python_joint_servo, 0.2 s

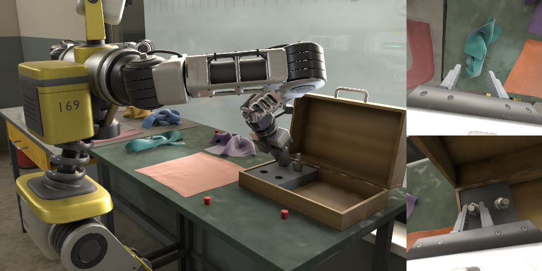R joints 100 46 -124 115 -135 56 -90, 500 -198 819, 58 -1 -82, -1 -100 0, 23. L joints 93 77 -88 120 93 -94 43, 360 324 913, 0 0 -100, 0 -100 0, 60. Torso joints 340. Base. Camera -343 -896 1207, 59 76 -28, 78 -62 -1
right.servo_j([1.749, 0.810, -2.162, 2.012, -2.362, 0.983, -1.579])
right.gripper.move(0.023)
left.servo_j([1.631, 1.343, -1.539, 2.097, 1.628, -1.637, 0.754])
left.gripper.move(0.060)
torso.move(0.340)
base.move(0.000, 0.000, 0.000)

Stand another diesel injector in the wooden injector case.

right.gripper.move(0.040)
